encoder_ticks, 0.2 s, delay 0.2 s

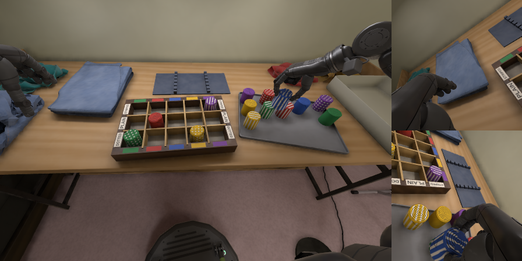R joints 106 79 -84 92 108 -70 -29, 500 -421 145, 0 -1 -100, 77 64 0, 35, tips 15 22 124, 24 72 125, 6 72 125, -10 40 62, -21 40 56. L joints 100 61 -57 113 74 -96 46, 497 283 237, 0 0 -100, -100 0 0, 96, tips 15 12 123, 21 -106 124, 4 -106 125, -13 -107 122, -28 -104 102. Torso joints 184. Base. Head -11 43. Camera 153 -17 468, 60 -14 -79, -19 -98 3
3249,2952,1096,3090,3281,1255,1722,35,15,22,124,24,72,125,6,72,125,-10,40,62,-21,40,56,3182,2744,1397,3332,2895,954,2570,96,15,12,123,21,-106,124,4,-106,125,-13,-107,122,-28,-104,102,184,0,0,2048,1919,2539

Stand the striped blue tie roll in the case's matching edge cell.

3240,2839,1101,3170,3189,1308,1922,31,15,23,124,24,70,125,6,70,125,-10,40,62,-21,40,56,3182,2744,1397,3332,2896,954,2571,96,15,12,123,21,-106,124,4,-106,125,-13,-107,122,-28,-104,102,183,0,0,2048,1920,2539
